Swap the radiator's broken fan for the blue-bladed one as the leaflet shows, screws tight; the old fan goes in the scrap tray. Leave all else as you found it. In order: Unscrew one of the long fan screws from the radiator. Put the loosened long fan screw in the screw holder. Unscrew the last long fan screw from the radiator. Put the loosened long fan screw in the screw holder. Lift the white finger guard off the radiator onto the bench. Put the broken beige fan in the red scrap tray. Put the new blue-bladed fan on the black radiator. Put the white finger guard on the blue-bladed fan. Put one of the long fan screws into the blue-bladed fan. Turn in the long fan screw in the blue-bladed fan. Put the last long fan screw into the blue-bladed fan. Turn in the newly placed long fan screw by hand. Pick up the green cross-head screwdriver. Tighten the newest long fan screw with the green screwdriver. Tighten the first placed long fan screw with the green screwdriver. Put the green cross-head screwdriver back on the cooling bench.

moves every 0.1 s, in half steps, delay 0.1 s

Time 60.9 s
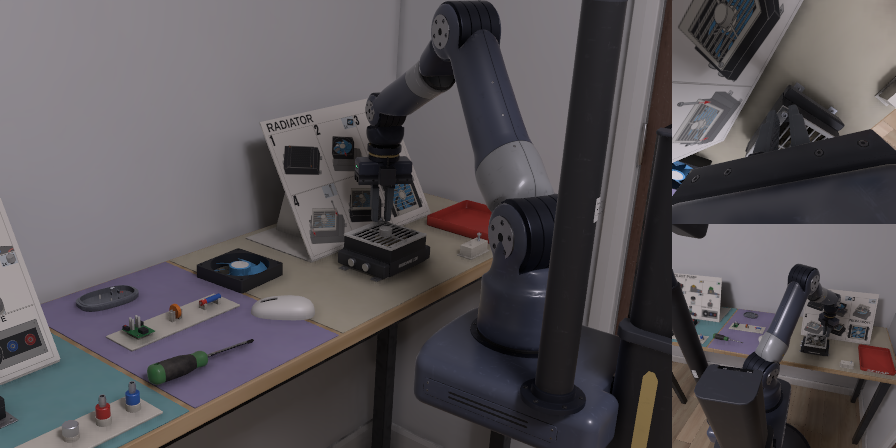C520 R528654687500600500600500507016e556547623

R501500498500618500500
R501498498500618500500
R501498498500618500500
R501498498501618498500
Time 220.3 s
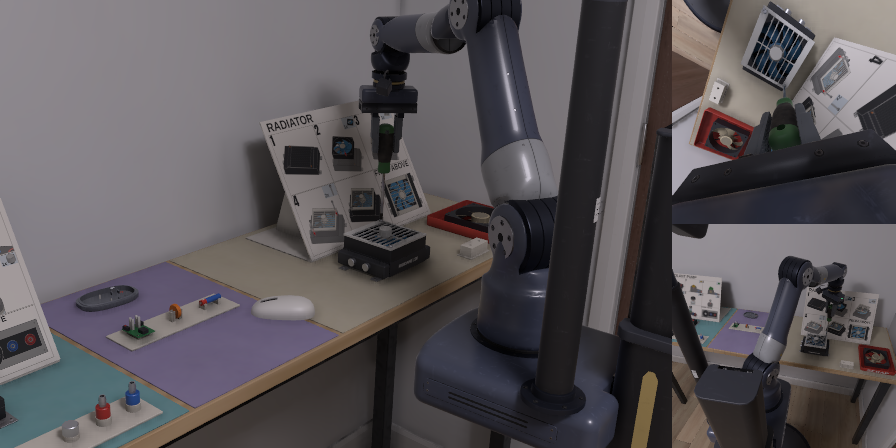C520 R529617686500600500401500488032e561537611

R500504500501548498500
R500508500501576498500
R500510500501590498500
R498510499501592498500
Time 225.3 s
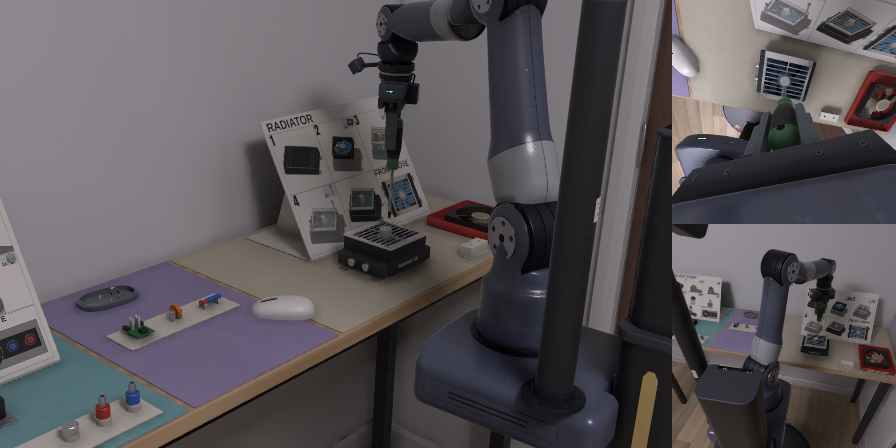C520 R530609666499600500510500599032e567529593

R504498460500392500500
R505498463500392500500
R505500463500392500500
R504502464500390500500
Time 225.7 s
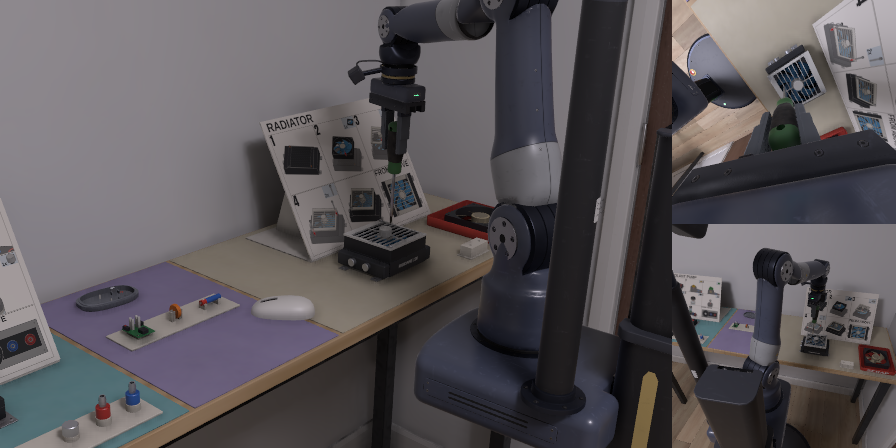C520 R531609658500600500434500575032e569526587

R503504466500392500500
R502508471500390500500
R504512479499398502500
R505508489499436502500
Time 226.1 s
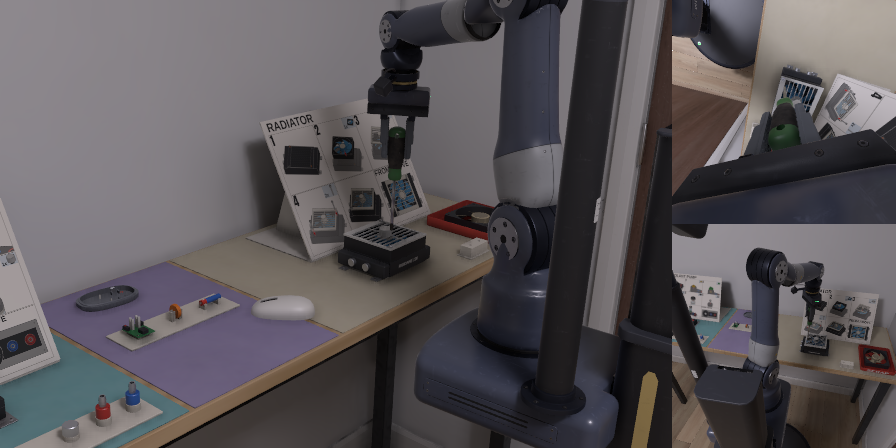C520 R532610651500600500400500503032e571525581

R500502496500478500500
hold
hold
R502500501
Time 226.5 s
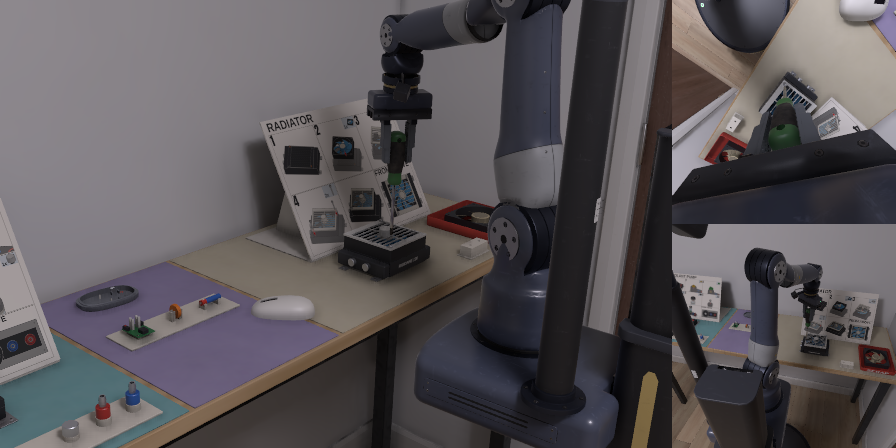C520 R532611649500600500403500475032e572525581

R502502501
R502506501
R502508501
R502508501
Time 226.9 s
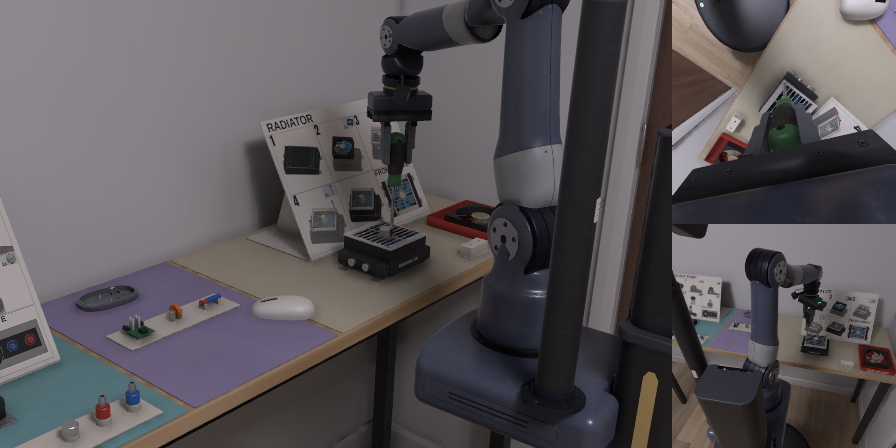C520 R532612649500600500403500476032e572525581

R500508500
R500508500
R500508500
R502508501
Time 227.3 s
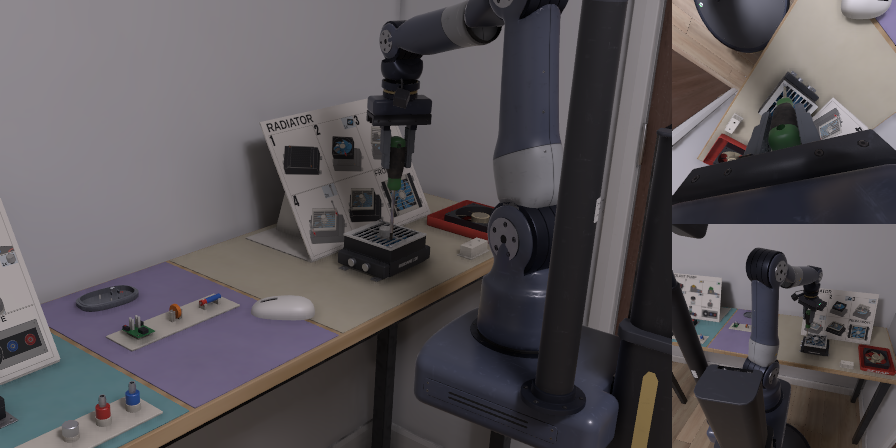C520 R532614650500600500403500476032e571525582

R500508500
R500508500
R501508498
R503508499
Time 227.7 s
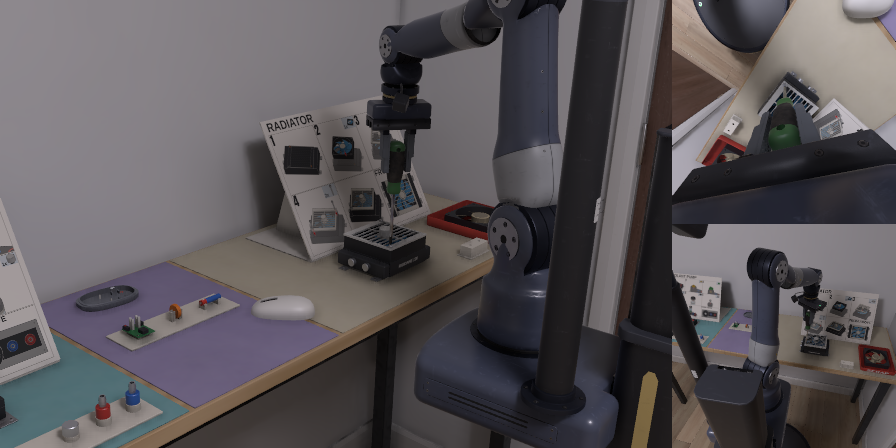C520 R532616650500600500403500476032e571525582

R502508501
R501508503
R500500500
hold
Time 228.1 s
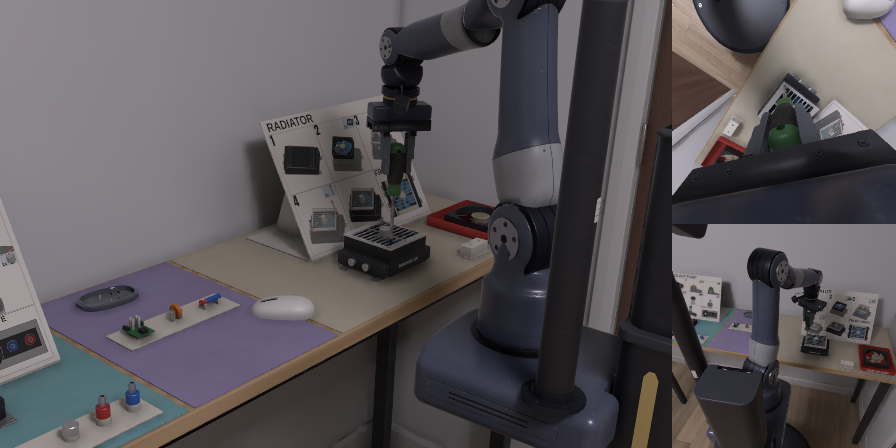C520 R532617650500600499403499476032e570525583

hold
hold
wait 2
R501500503500520500500
R501504503500556500500
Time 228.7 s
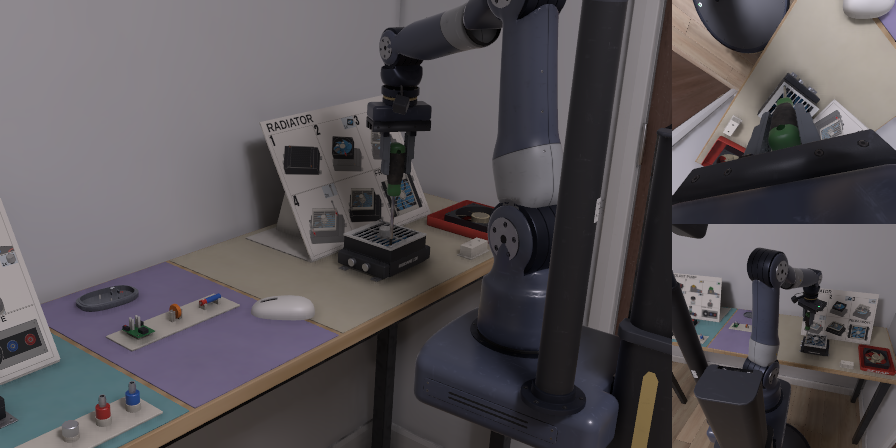C520 R532617649500600500403500477032e571525583

R498506499503582499500
R499508497503590499500
R496508500501590498500
R497508501500590500500
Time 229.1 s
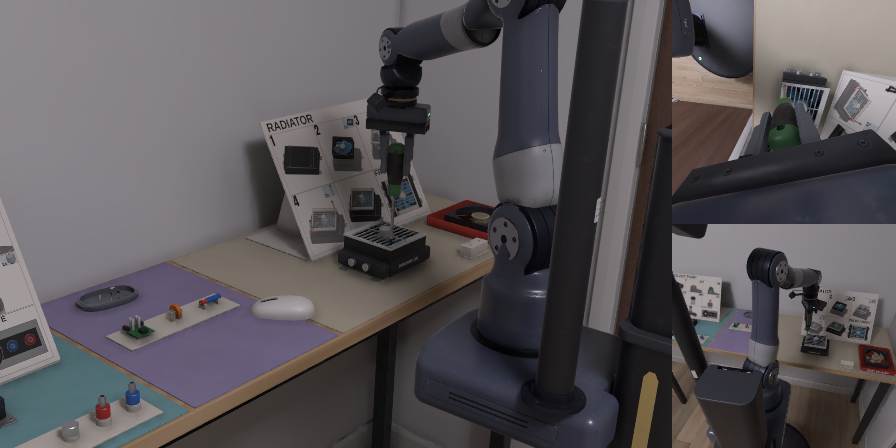C520 R531617649500600500406500535032e571525583

R499508502500592500500
R498508503500592500500
R498508503500592500500
R500508500502592501500
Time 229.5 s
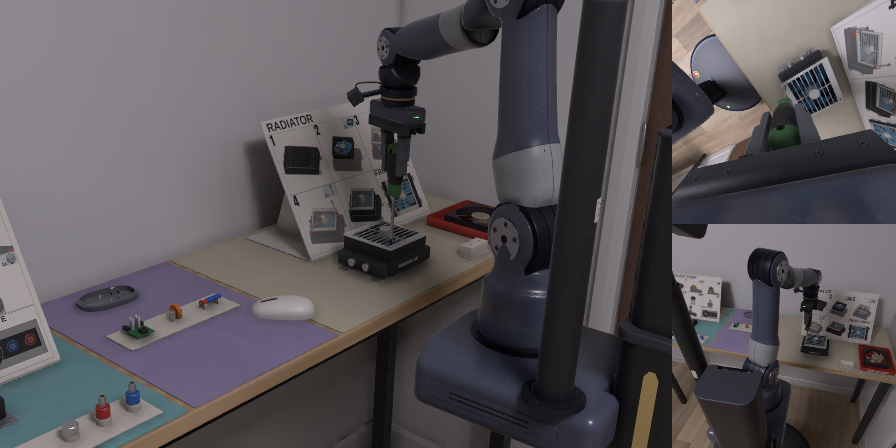C520 R531617650500600499450501586032e570526583

R499508502502592501500
R498508503500592500500
R498508503500590500500
R499508502502590501500
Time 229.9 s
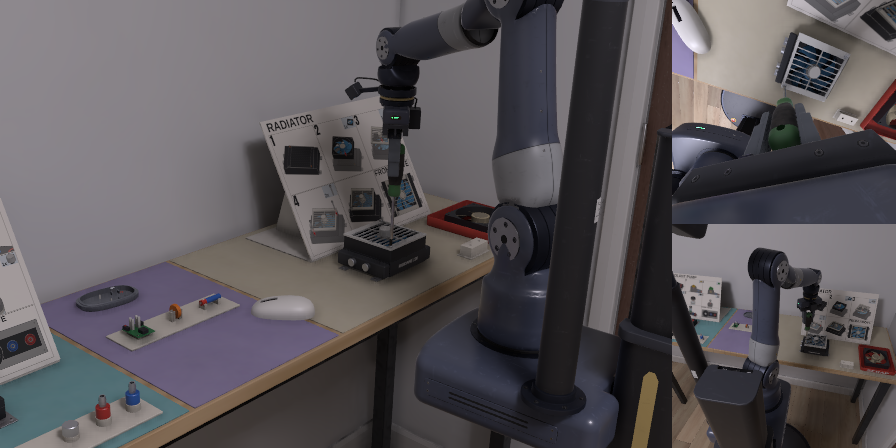C520 R530617650500600500515500599032e570526584

R499508502502592501500
R497508505500592500500
R498508506500592500500
R500508504502592501500
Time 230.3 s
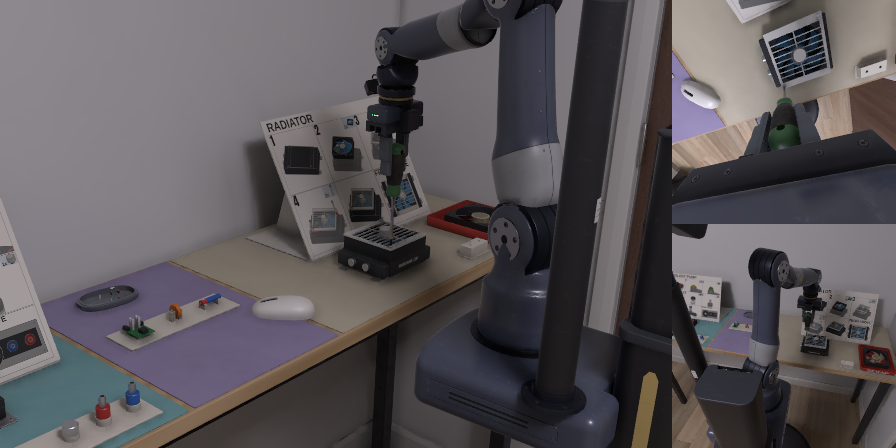C520 R530617651501600499574500567032e569526584

R502508501503592502500
R503508499503590502500
R505508503501590503500
R503508502501592503500
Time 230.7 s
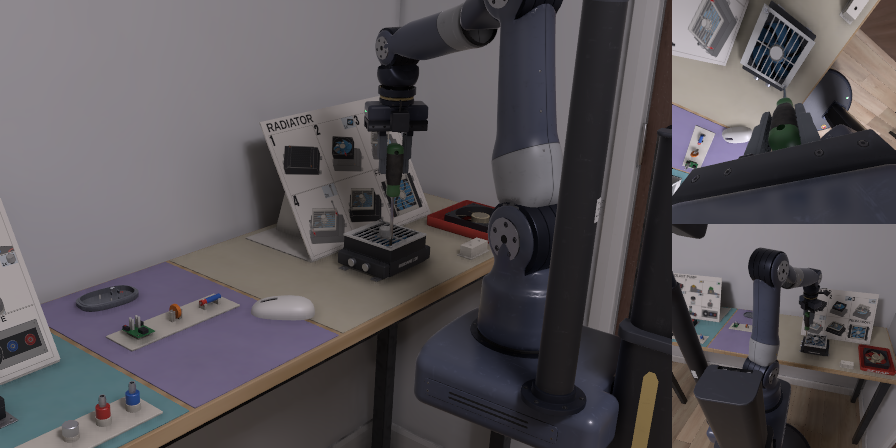C520 R531617651501600500600499505032e570526584

R502510501502592501500
R502508501502592501500
R502506501502592501500
R502506501502592501500
